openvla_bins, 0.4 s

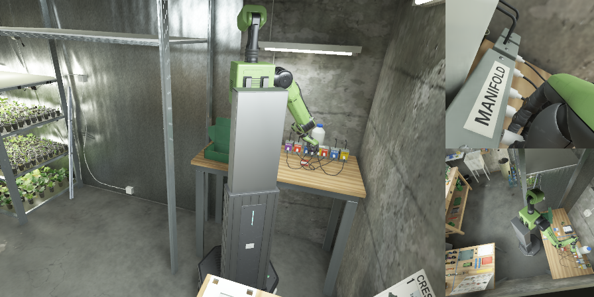R 628 31 1882, 8 91 40, 87 13 -47, 7, tips 13 35 124, 24 57 126, 5 57 125, -11 43 56. Base. Camera 1688, 4 -92 -40

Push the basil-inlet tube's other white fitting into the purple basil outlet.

129 122 136 130 120 130 1 128 128 128 127 127 128 128 127 127 128 128 128 128 128 128
